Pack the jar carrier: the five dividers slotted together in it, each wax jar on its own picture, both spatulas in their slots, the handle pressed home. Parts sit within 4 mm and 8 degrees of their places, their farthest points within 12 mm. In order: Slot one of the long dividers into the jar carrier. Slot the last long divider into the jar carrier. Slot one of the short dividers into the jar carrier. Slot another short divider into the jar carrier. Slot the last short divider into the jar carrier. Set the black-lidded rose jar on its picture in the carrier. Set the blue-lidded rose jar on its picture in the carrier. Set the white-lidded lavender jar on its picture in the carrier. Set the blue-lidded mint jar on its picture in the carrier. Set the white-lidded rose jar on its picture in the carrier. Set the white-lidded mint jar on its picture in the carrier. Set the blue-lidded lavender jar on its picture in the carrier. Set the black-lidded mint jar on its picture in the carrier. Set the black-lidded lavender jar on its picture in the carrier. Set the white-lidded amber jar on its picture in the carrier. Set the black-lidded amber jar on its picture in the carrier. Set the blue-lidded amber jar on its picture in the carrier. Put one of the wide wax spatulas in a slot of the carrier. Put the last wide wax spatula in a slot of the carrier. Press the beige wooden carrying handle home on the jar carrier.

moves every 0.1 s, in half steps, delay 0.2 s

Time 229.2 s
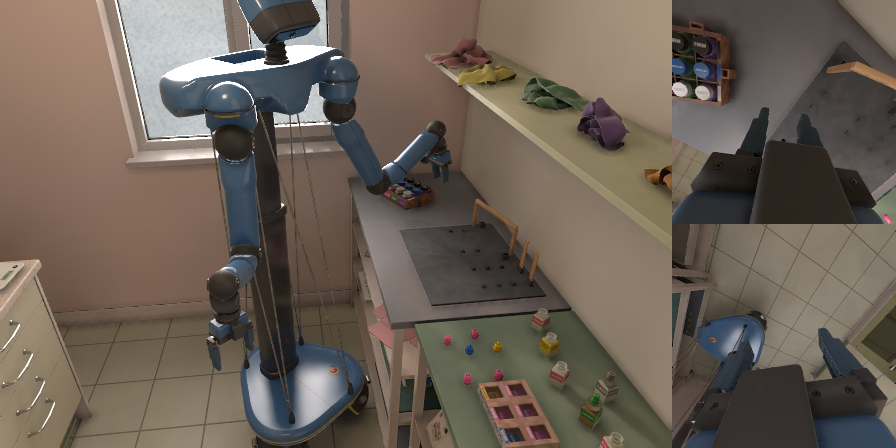C531 R423744489500600493429495429094e422714571 L605722718519597511551500414042e534705679

B517486500
B511491500
hold
hold
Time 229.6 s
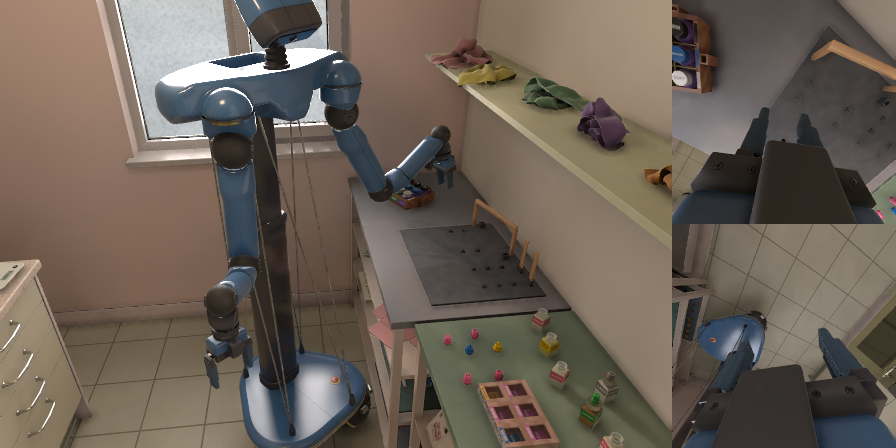C531 R424745476500600494429495429094e423714557 L607722705519597512551500414042e535705665

hold
hold
hold
hold
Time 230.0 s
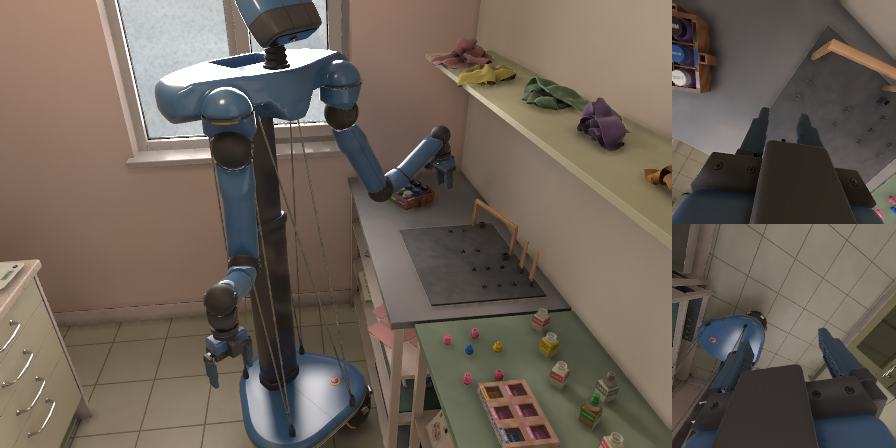C531 R424744477500600493429495429094e423714555 L607722706519597511551500414042e535705664

R500502497 B500500500
R500506500e500506500 L500506500e500506500
R500516503e500518500 L500518503e500518500
R500528503e500532500 L499530502e500532500
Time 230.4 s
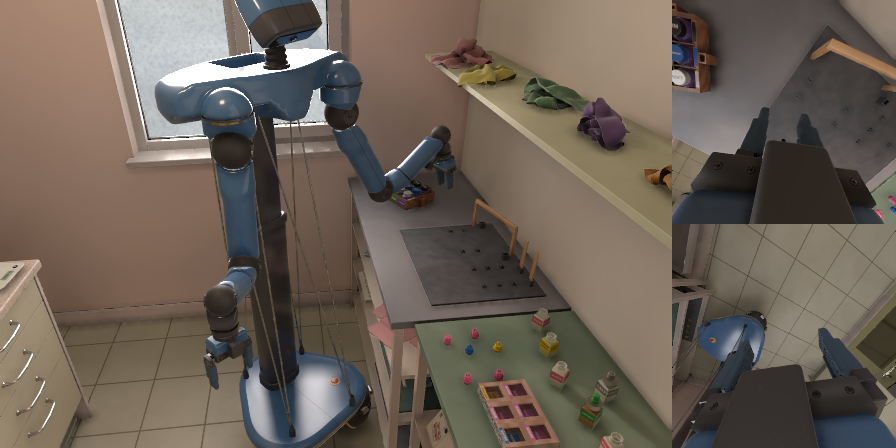C531 R424745476500600493429495429094e423714555 L607722705519597511551500414042e535705664

R500540500e500540500 L500540500e500540500
R498550499e500542503 L501550498e497544497
R498552499e499542504 L500552500e496544499
R500546500e499542502 L498544499e498542499
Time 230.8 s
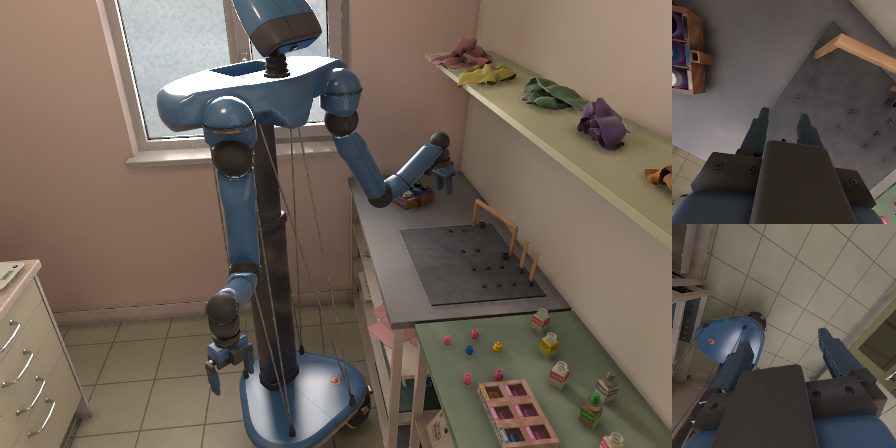C531 R424752477500600493429495429094e423720556 L607730706519597511551500414042e535711664

R500540500e500540500 L499540502e500542500
R500538500e500540500 L499540502e500540500
R500538500e500540500 L500540500e500540500
R500540500e500540500 L500540500e500540500
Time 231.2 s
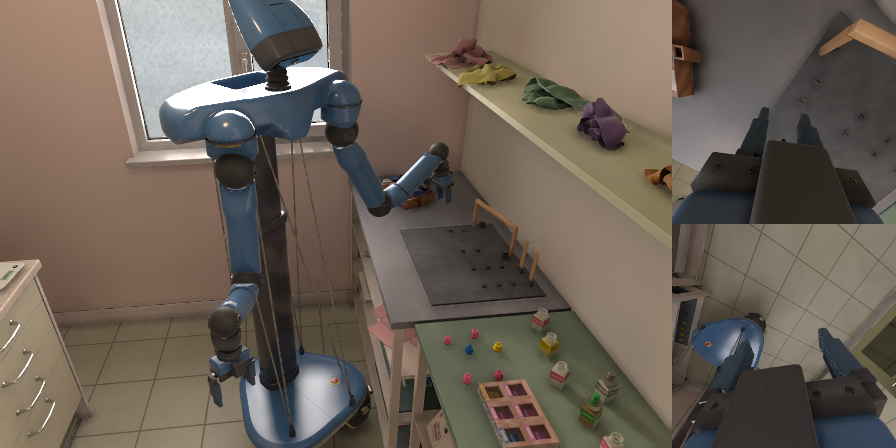C531 R424762477500600493429495429094e423729556 L607740706519597511551500414042e535720664

R500538500e500540500 L500536500e502540501
R500538500e500540500 L500538500e500540500
R500538500e501540498 L500538500e500540500
R500540500e500540500 L500540500e500540500
